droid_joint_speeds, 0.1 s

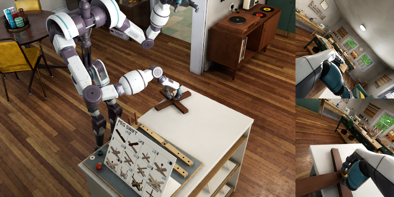R joints 63 16 -75 95 30 -68 41, 644 184 48, 2 -2 -100, 82 57 0, 16, tips 19 41 151, 34 78 154, 8 77 153. L joints 17 38 47 131 68 -71 79, 517 488 562, 68 -72 -12, -73 -68 -3, 119, tips 21 14 152, 30 -130 154, 6 -130 154. Torso joints 552. Base. Camera 1613 -1043 1329, -54 55 -64, 74 67 -6

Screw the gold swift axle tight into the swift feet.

[-0.12, -0.11, 0.09, 0.03, -0.41, -0.39, 0.57, 0.99, 0.000, 0.000, 0.000, 0.000, 0.000, 0.000, 0.000, 0.000, 0.000, 0.00, 0.00, 0.00, 0.00, 0.01, 0.00, 0.00, 0.00, 0.000, 0.000, 0.000, 0.000, 0.000, 0.000, 0.000, 0.000, 0.000, -0.001, 0.000, 0.000, 0.00]
